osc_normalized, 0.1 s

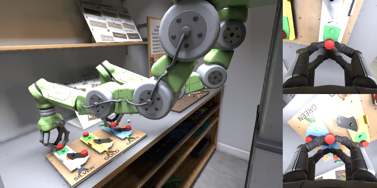R 496 87 91, 0 0 -100, 58 82 0, 20, tips 19 -17 146, 18 18 146, -18 6 142, -18 -6 142. L 627 308 44, 0 0 -100, -9 100 0, 20, tips 19 16 146, 18 -20 146, -18 -7 143, -18 7 143. Base. Camera -44 550 439, 58 -76 -29, -81 -59 -6

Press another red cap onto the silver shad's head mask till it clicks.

[0.000, 0.000, 0.000, 0.000, 0.000, 0.000, 0.93, 0.000, 0.000, 0.000, 0.000, 0.000, 0.000, 0.000, 0.000, 0.000, 0.000, 0.000, 0.000, 0.001, 0.000, 0.007, 0.000, 0.000, 0.000, 0.92, 0.000, 0.000, 0.000, 0.000, 0.003, -0.007, 0.000, 0.000, 0.000, 0.000, -0.004, -0.006, 0.000, 0.000, 0.000]
